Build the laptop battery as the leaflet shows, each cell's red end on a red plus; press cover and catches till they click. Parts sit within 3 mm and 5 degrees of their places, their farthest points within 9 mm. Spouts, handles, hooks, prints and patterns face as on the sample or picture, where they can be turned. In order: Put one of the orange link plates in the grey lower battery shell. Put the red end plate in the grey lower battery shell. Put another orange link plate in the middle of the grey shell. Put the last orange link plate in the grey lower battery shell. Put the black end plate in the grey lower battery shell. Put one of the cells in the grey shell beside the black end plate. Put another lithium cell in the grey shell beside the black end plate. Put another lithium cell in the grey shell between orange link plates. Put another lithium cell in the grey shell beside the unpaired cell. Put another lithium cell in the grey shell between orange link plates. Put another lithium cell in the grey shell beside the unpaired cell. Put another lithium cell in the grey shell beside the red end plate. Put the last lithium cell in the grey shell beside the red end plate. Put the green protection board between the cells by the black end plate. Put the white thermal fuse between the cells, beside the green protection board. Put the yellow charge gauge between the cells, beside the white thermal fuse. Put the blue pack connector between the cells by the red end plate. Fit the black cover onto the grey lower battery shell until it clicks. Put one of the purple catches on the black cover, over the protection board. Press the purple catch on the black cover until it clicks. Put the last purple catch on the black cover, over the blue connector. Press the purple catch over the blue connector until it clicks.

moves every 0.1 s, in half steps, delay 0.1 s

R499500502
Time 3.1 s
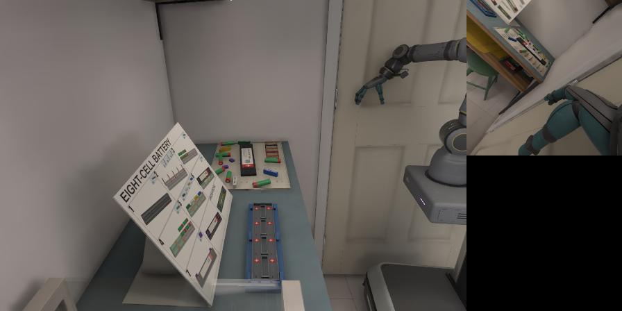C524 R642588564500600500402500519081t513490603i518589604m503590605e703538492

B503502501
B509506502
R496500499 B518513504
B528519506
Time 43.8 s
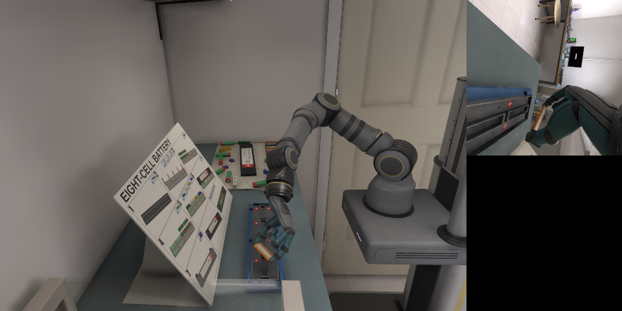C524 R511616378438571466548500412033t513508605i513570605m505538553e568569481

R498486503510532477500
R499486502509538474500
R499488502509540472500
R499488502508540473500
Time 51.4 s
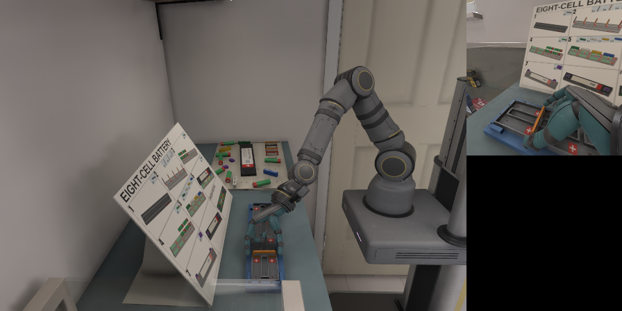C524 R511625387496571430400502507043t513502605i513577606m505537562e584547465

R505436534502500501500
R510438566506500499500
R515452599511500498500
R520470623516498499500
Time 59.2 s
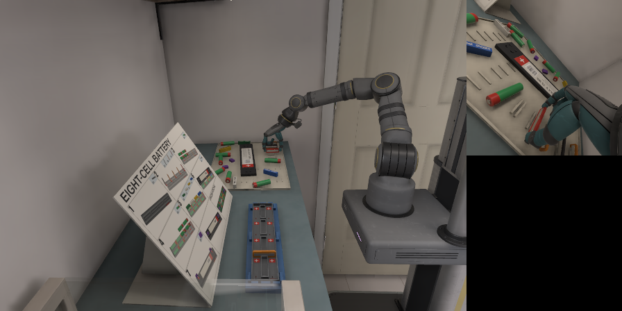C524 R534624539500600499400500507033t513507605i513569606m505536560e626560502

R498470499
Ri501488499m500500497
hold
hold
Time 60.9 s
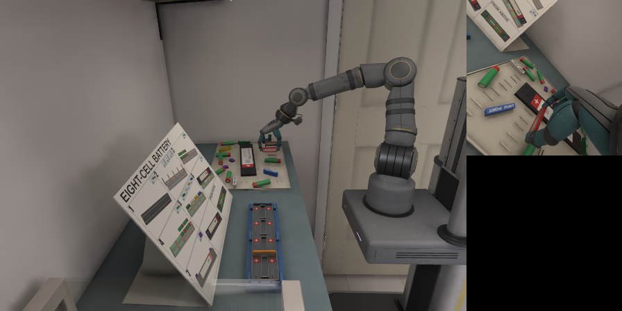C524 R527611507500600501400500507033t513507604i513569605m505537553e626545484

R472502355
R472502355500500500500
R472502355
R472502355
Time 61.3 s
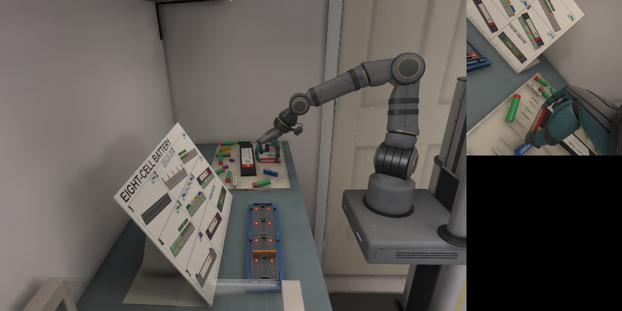C524 R523611483500600501400500508033t513507604i513569605m505537553e622540472

R472502355e469490464
R472502361e465494473
R473504369e462496474
R479510386e461496468
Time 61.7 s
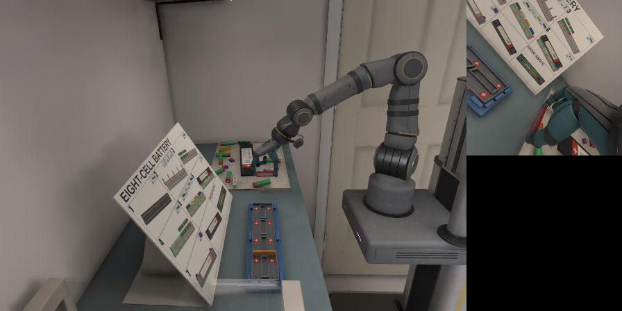C524 R518612459500600502400500508033t513507604i513569605m505537553e617538465

R482516404e465498461
R486524429e470498460
R490532457e476500462
R494534481
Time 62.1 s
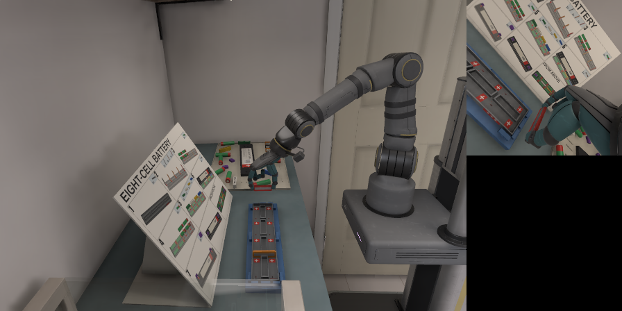C524 R515614442500600501400500508033t513507604i513569605m505537553e612537459

R498530496500502500500
R500524500
R499520502
R499516502
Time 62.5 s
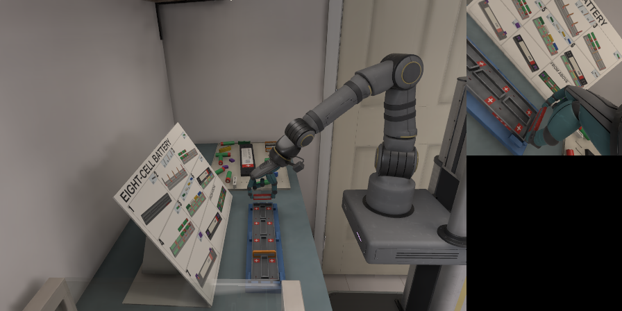C524 R514619439500600501400500508033t513507604i513569605m505537553e609538454

hold
R499506502
hold
hold
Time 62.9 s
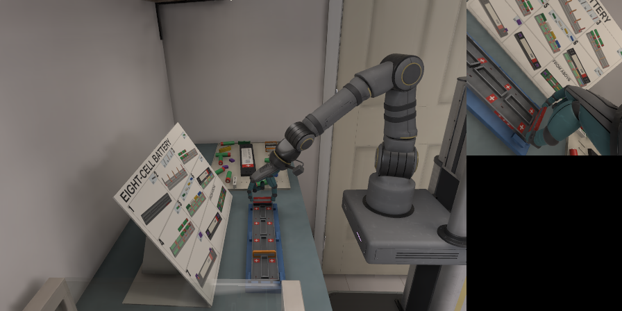C524 R514622439500600501400500509033t513507604i513569605m505537553e608538453

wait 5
R500500503
hold
hold
hold
hold
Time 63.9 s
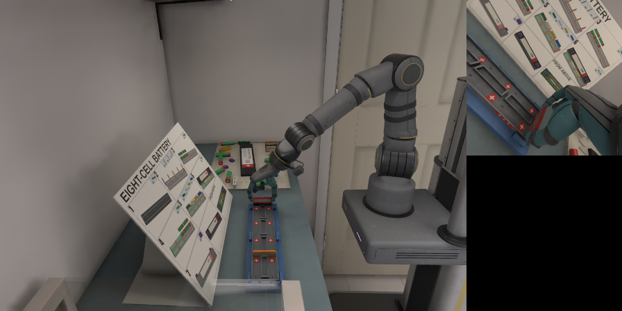C524 R514622439500600501400500509033t513507604i513569605m505537553e608538453

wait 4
Rt502513499
R499502502
R499504502501500498500
R499508502
R499508502
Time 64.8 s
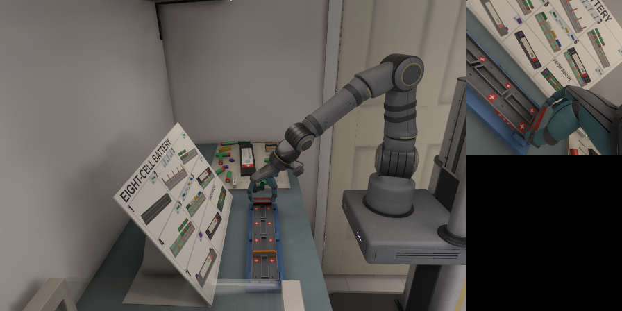C524 R514622439501600502400500508033t514507604i513569605m505537553e608538452

R499508502500500500500
R500508503
R500508503
hold
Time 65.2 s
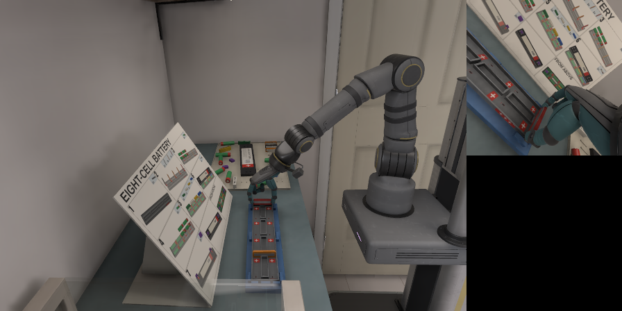C524 R514624440501600502400501509033t514507604i513569605m505537553e607538451

R500506500
hold
hold
R500500500
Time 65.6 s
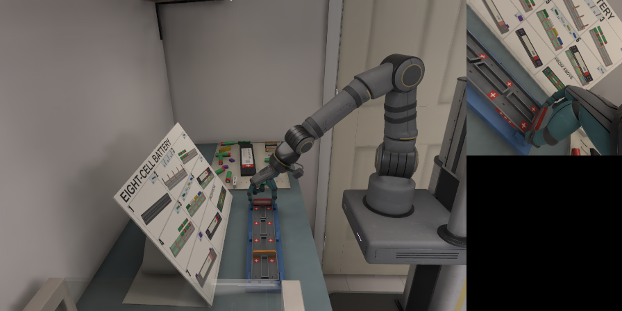C524 R514624440500600502400500509033t514507604i513569605m505537553e607538451

R500494500t500512499
R500490500
R500488500
hold
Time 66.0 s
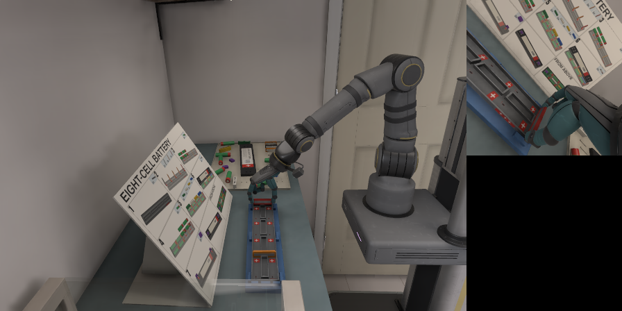C524 R514623440501600502400501508033t514507604i513569605m505537553e608538451

hold
R499498502
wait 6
R499502502503498500500t499513499
R499504502503496500500
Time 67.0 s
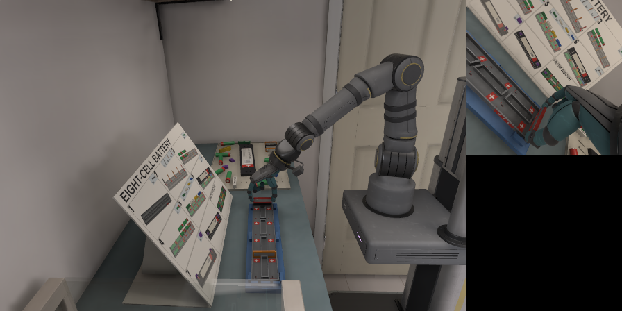C524 R514622440501600502400501508033t514507604i513569605m505537553e608538452

R499506502503496500500
R499508502
R499510502
R499510502
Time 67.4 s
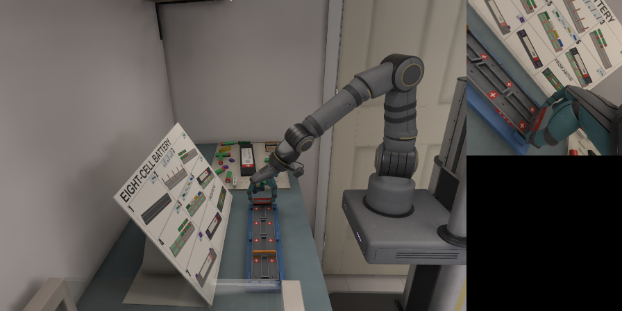C524 R514623440501600504400501507033t513507604i513569605m505537553e608538451

hold
R499506502
hold
hold
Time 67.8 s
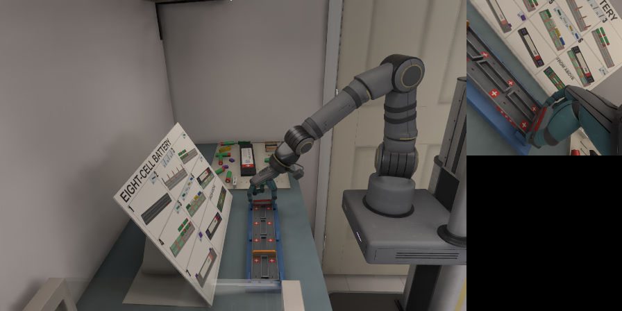C524 R514624440501600504400501507033t513507604i513569605m505537553e607538450

hold
Rt501509500i500490499
R500502500t500503500i500497500
Rt500499500i500501500
Rt500499500
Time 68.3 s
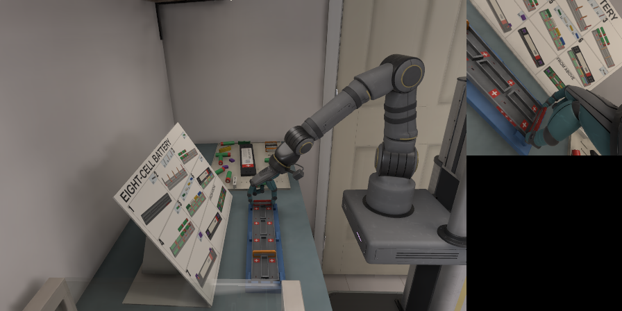C524 R514624440501600504400501507034t513507604i513569605m505537553e607538450

Rt500498500i500502500
Rt500498500i500502500
Rt500495500i500507500m500500501
Ri500507500m500499505
